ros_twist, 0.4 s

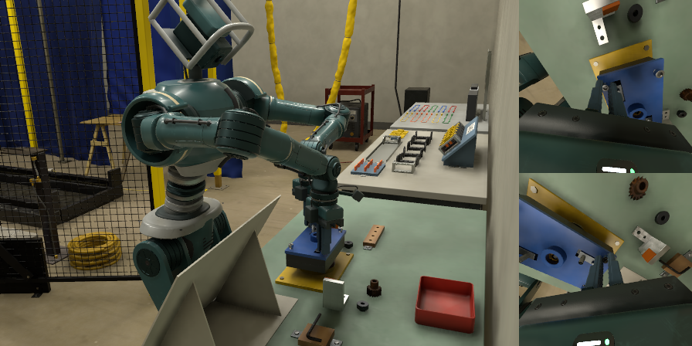R 425 -78 926, 0 0 -100, 72 -70 0, 10. L 338 75 924, 0 0 -100, 86 -51 0, 12. Base. Camera 755 -1128 1434, -41 87 -27, 91 42 -3

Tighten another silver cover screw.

right_twist: {linear: {x: 0.000, y: 0.000, z: -0.003}, angular: {x: -0.01, y: -0.01, z: -2.17}}
right_gripper: {position: 0.000}
left_twist: {linear: {x: -0.002, y: 0.000, z: -0.001}, angular: {x: 0.00, y: 0.00, z: -2.17}}
left_gripper: {position: 0.000}
cmd_vel: {linear: {x: 0.000, y: 0.000}, angular: {z: 0.000}}
